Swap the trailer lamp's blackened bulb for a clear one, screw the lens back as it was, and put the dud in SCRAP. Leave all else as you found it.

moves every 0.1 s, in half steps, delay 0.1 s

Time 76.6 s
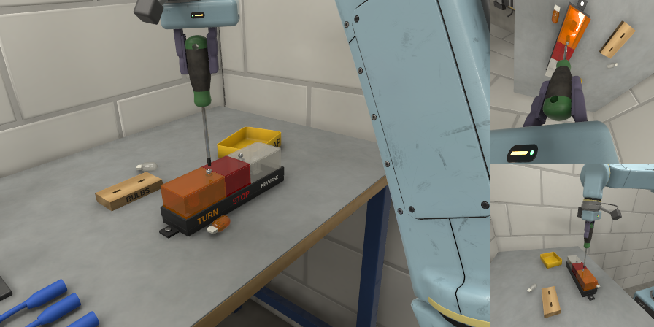C525 R473526397501600502401500516031e516478326

R510498511498610501500
R510498509498610501500e494506506
R512500509500610500500
R515500505500610500500
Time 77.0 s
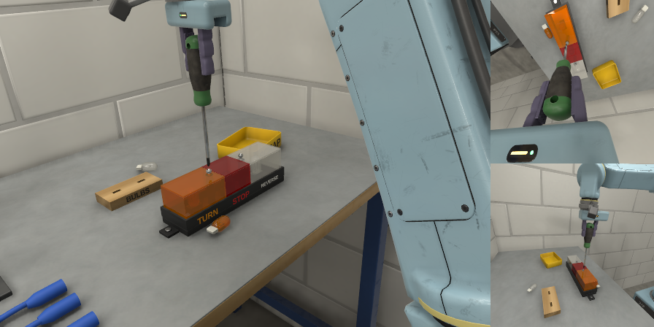C525 R475526399502600501444500583031e514479327

R513500502500612500500
R515500501501612502500
R514500497501608502500
R515500495498602501500
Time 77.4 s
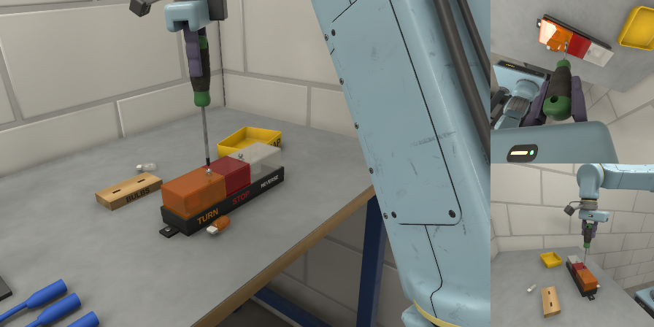C525 R478526400502600500524500597031e512479326

R511500494498584501500
R507500495500564500500
R502498495500536500500
hold
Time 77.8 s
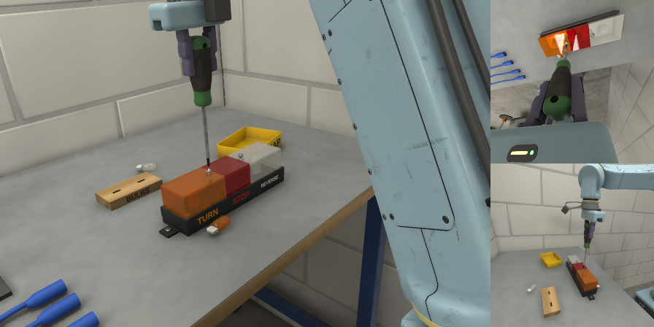C525 R480526399501600498573500569031e511479324

R500500500
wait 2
R500502500500498500500
R500504500
R500506500500498500500
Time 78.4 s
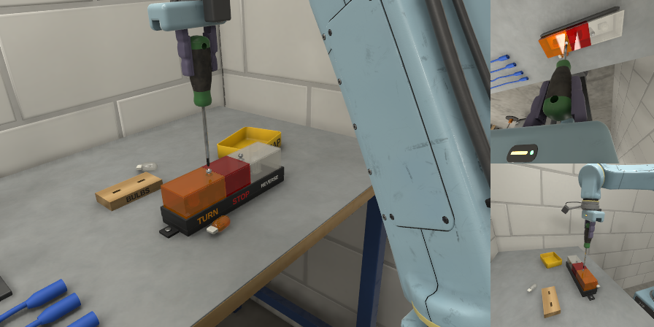C525 R480526399501600498574500568031e511479324

R500508500
R500512500500498500500
R498512501500492500500
R497508503500472500500
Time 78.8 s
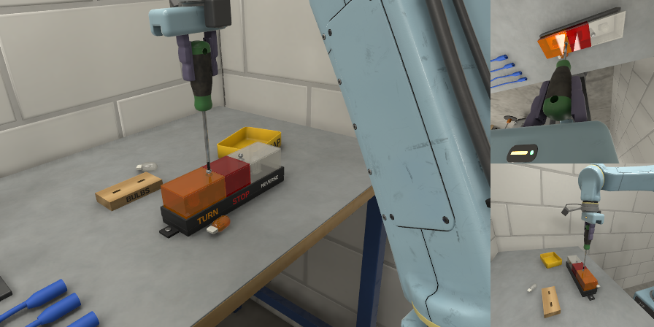C525 R480528399501600498573500569031e511479324

R495506504500450500500
R491506505500422500500
R487506507500400500500
R485506505499392498500
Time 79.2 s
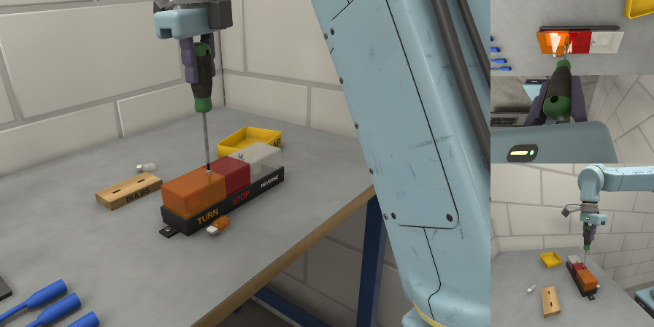C525 R479528400501600500544500590031e511479325

R484506502499390498500
R486506496500390500500
R485506495500386500500
R487506492499388498500e517498507
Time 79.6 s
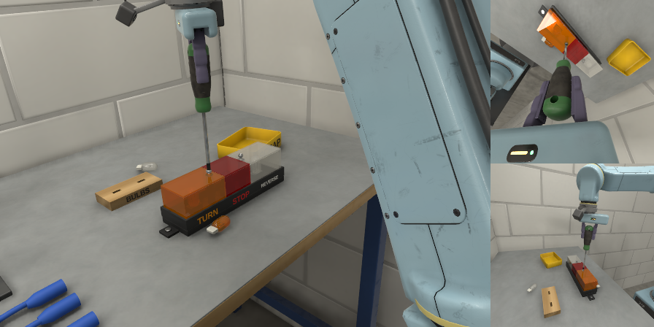C525 R476528400502600501465499594031e513479326

R488508489499390498500
R493506487497390499500
R495508487499390498500
R497508486499390498500
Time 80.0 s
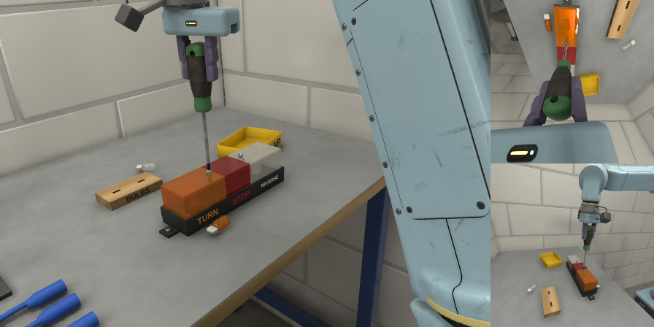C525 R473528398500600503407499537031e516478327

R502506487499392498500
R504508486499394496500
R508506487499394498500
R509506488499394498500
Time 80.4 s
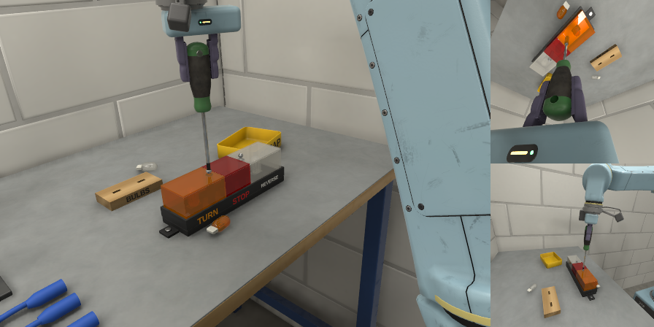C525 R473528395499600502409500459031e519477325

R512506492499396496500
R513506493499398496500
R513506495499398498500
R516506497499398498500
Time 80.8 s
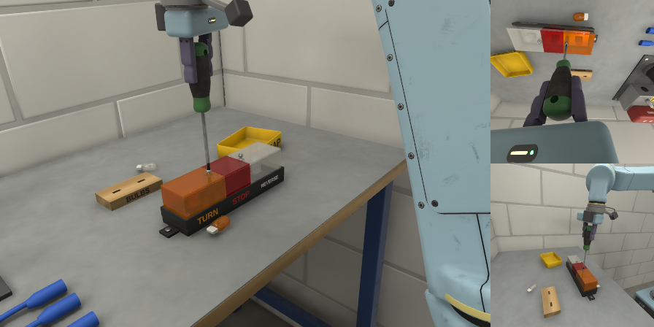C525 R475528393498600501464500407031e523476325

R515506501499400498500
R514506504499398498500e519504512
R515506505499402498500e520504514
R513506506499420498500
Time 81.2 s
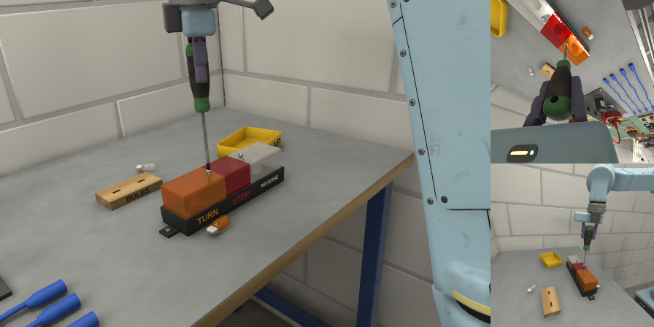C525 R478528392498600499537500407031e526476326

R508504506499442498500
R503496503499470498500
R503488501500496500500
R499488498500528500500
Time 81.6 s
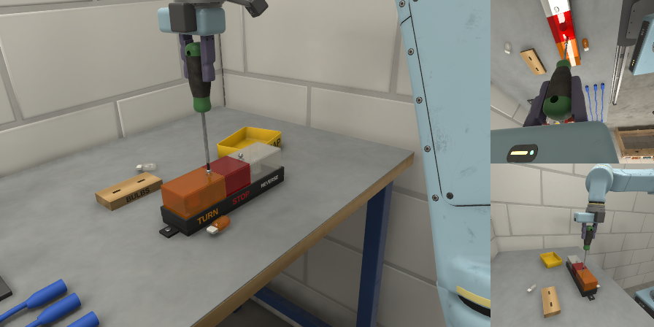C525 R479528393498600498573500432031e528477328

R494492496500554500500
R490498495500576500500
R488498496500590500500
R486500496500598500500
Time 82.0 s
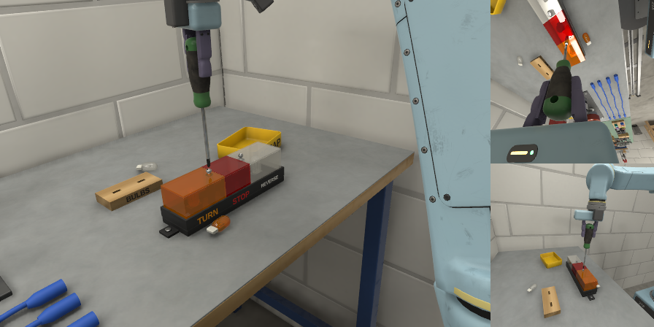C525 R478526393498600499544500410031e527476326

R485500501500600500500
R488500502500600500500
R487500507500600500500
R488500508500600500500
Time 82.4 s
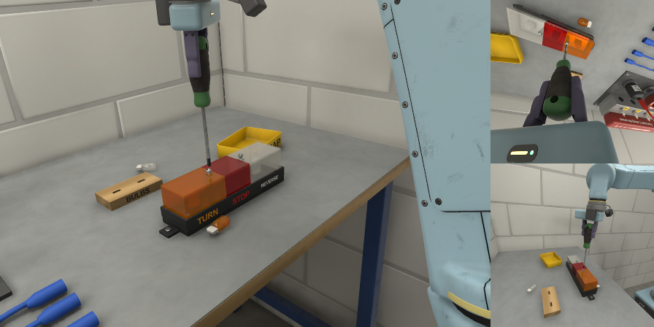C525 R475526393498600500472500404031e523476325

R491500510500600500500
R493500509500602500500
R493500511500602500500
R496500514500606500500
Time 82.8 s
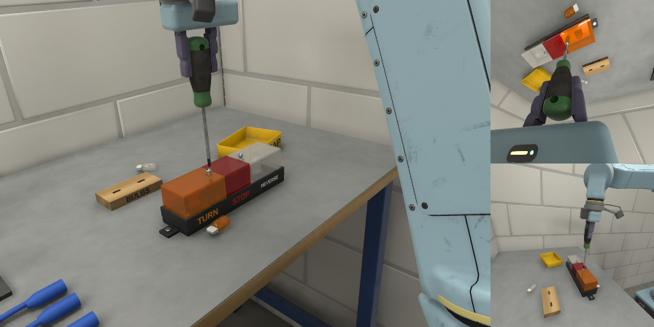C525 R473526394499600502414500449031e519477325

R499500515500606500500
R503500514501604502500
R505498513501606502500e493506509
R508498512498608501500
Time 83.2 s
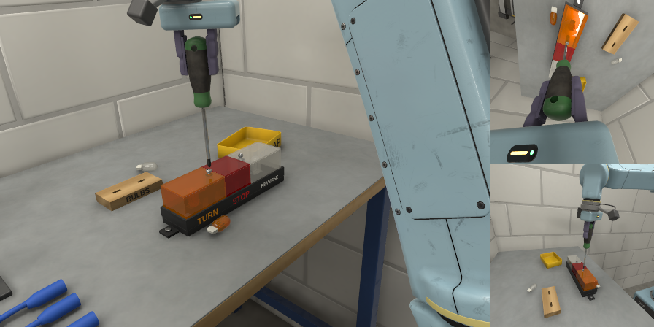C525 R473526397501600502404500526031e515478326

R511500513498610501500
R513500508500612500500
R515500505500612500500
R513500502500608500500
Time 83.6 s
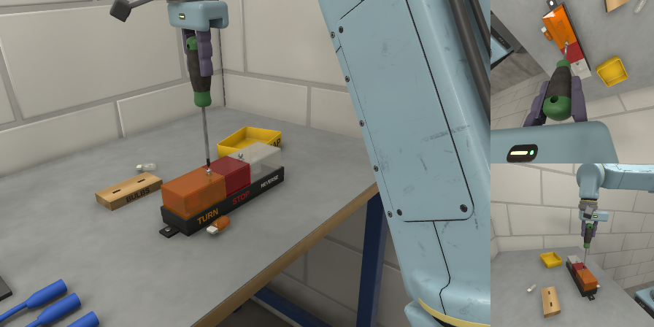C525 R475526400502600501454500589031e513480327

R515500499501608502500
R515500495501606502500
R515500495498604501500
R509500495498586501500
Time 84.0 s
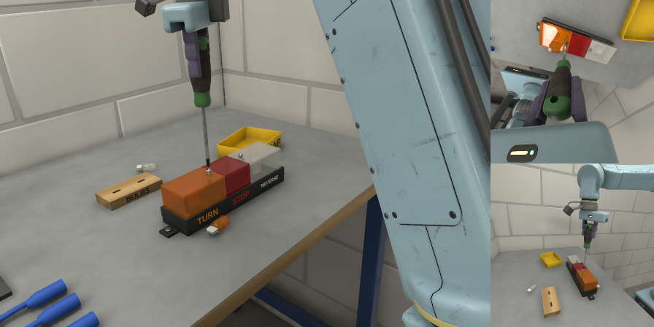C525 R478526400502600500533500594031e512479325

R507500495500564500500
R503498497500536500500
hold
hold
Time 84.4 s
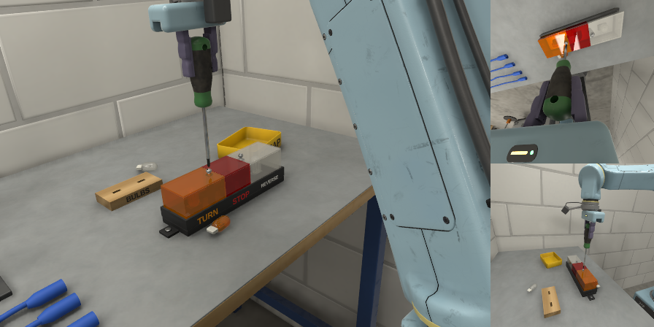C525 R480526399501600498574500568031e511479324

hold
hold
R499506498500498500500
R499512498500496500500
R498512501500496500500
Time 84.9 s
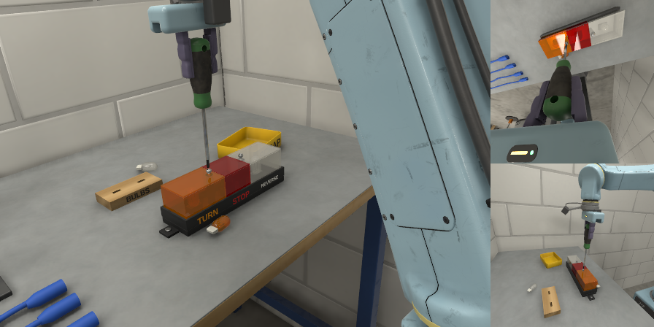C525 R480527399501600498574500568031e511479324

R499510503500492500500
R496508501500472500500
R495508504500450500500
R489508506500422500500
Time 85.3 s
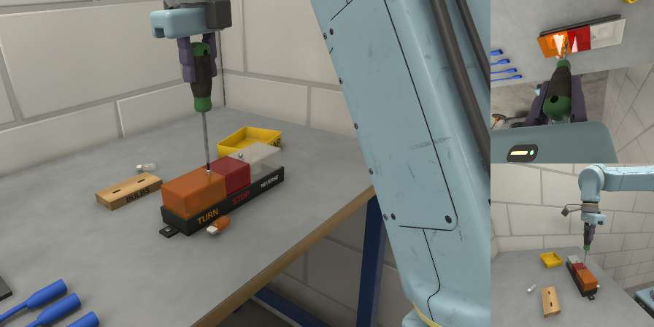C525 R479528399501600499563500578031e511479324

R487508507500400500500
R484508503500392500500
R484508502499390498500
R483508500499388498500
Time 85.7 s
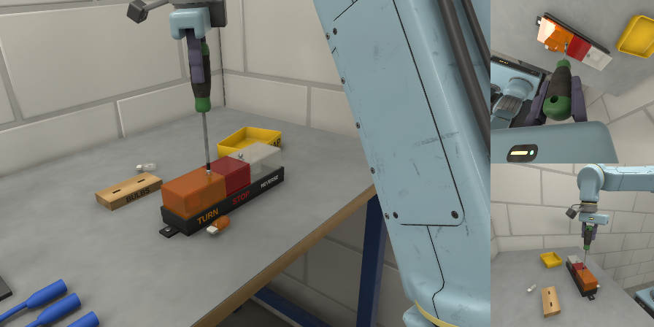C525 R477528400502600501495499600031e512479326

R486508496498390501500e516500509
R487508494498388501500e517498507
R488508489499388498500e516496503
R491508486499388498500
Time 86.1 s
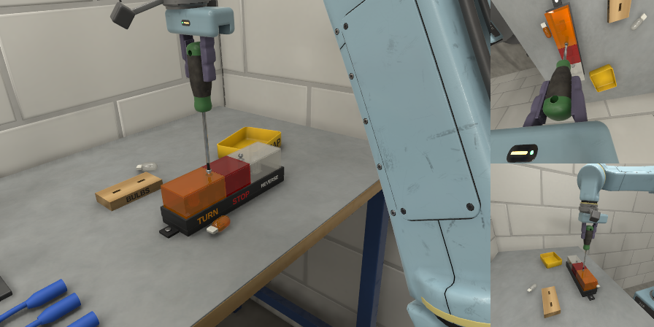C525 R474528399501600502423500564031e514479327

R495508487500388500500
R497508486497390499500
R500508487499394498500
R504508486499394498500
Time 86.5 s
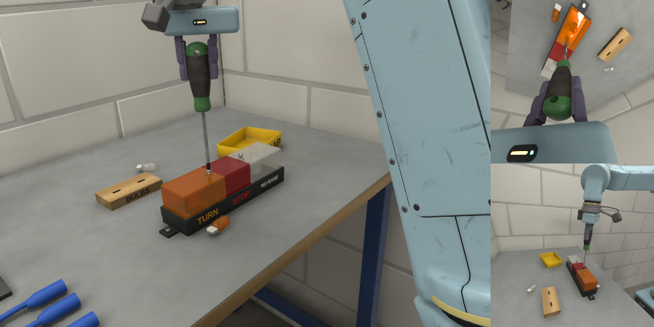C525 R472528396500600502401500488031e518478326

R506508487499394498500
R507508489499394498500
R510508492499394498500
R513508493499398498500
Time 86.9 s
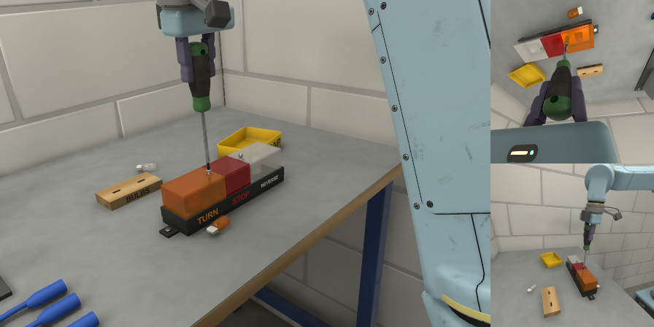C525 R474528393498600502439500421031e521477325

R513508495499398498500
R515508499500398500500
R515508501500398500500
R514508504499398498500e521504512
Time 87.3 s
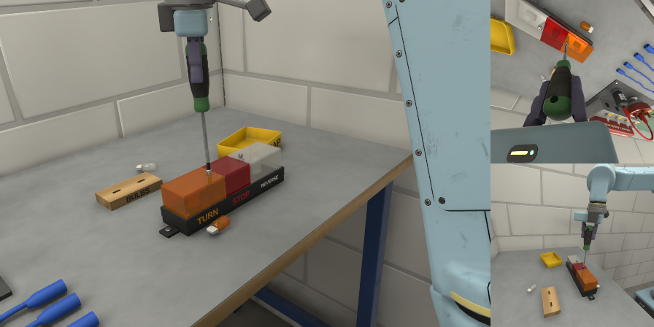C525 R477528392498600500509500400031e525476325

R513508506499402498500
R511508507500422500500
R506506506500442500500
R503496503500468500500
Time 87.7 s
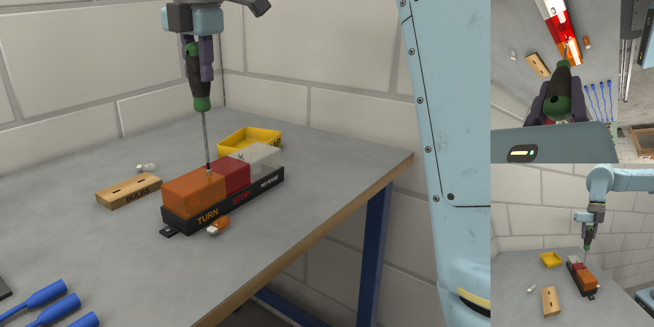C525 R479528393498600499567501426031e528477327

R501490502500498500500
R497488499500528500500
R492494496500552500500
R492498494500576500500
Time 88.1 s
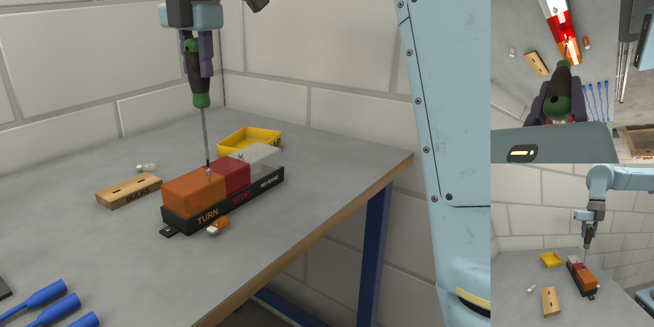C525 R479526393499600499562500422031e528477327

R489498493500590500500
R487500498500598500500
R485500501501600502500
R486500503501600502500
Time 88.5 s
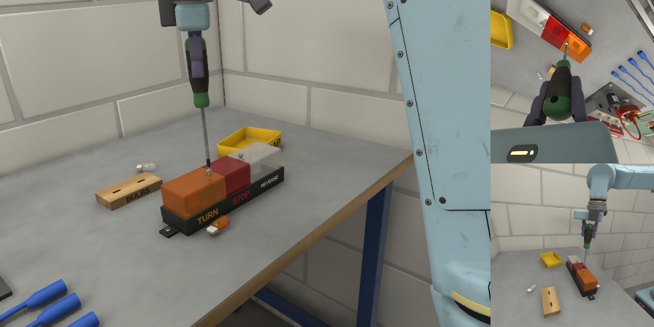C525 R476526392498600500499500400031e525476325

R489500504500600500500
R488500508500602500500
R491500510500600500500
R493500511498600501500
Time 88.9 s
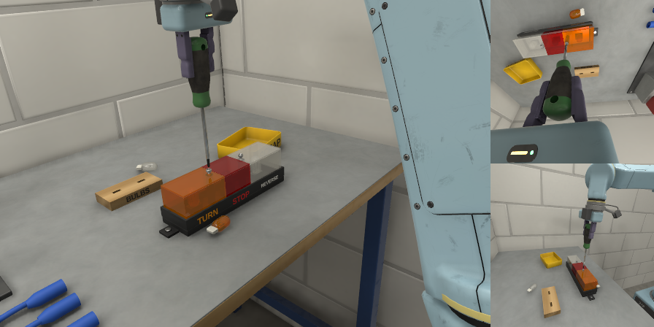C525 R474526394499600502431500427031e521477325

R494500513498602501500
R496500514500604500500
R498500513500608500500
R503500514500604500500
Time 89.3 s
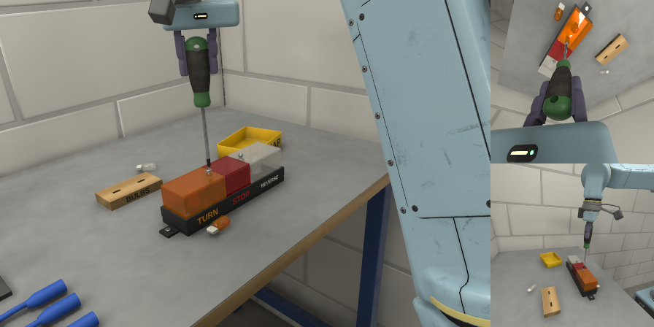C525 R473526396500600502400500497031e517478326

R505498515500606500500e493506509
R508498512501608502500
R510500511501608502500
R512500509498612501500
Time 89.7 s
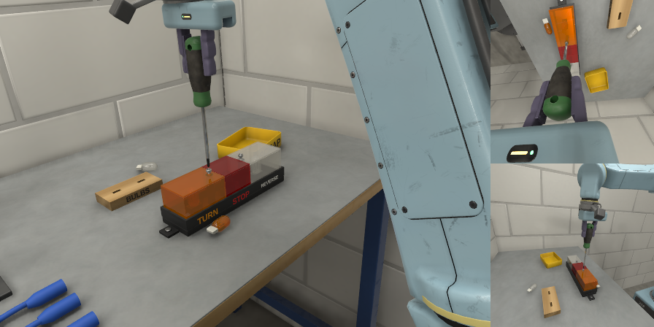C525 R474526399501600502428500570031e515479327

R513500506498610501500
R516500503500608500500
R516500498500610500500
R513500495500608500500
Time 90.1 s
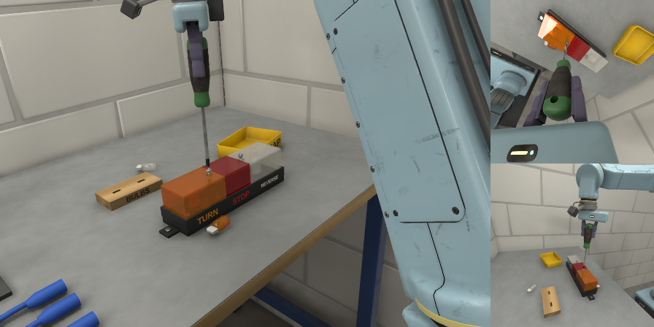C525 R477526400502600500503500600031e512480327

R513500493501604502500
R511500494501586502500
R509500495500564500500
R503500497500536500500
